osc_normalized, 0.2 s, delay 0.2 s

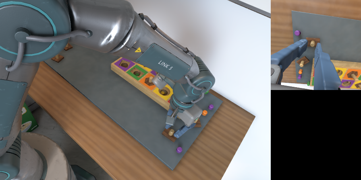R 391 -356 64, -1 0 -100, 38 93 0, 26. Base. Camera 17 -361 659, 58 24 -78, 48 -88 9

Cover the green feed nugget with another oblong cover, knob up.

[-0.004, -0.015, -0.094, 0.000, 0.000, 0.000, 0.42, 0.000, 0.000, 0.000]
